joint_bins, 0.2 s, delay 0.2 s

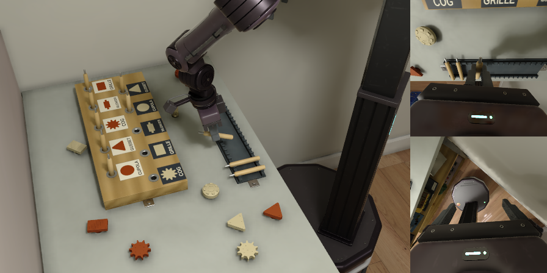R joints -27 11 -21 132 -1 -103 25, 278 -131 988, 0 0 -100, 0 -100 0, 110. L joints 39 83 -90 104 -49 -5 146, 230 391 881, -17 -15 -97, 66 -75 0, 11. Torso joints 910. Base. Camera -206 1250 1788, 34 -64 -69, -88 -48 0

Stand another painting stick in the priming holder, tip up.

128 128 128 128 128 128 128 255 127 130 130 138 144 99 119 1 128 128 128 128
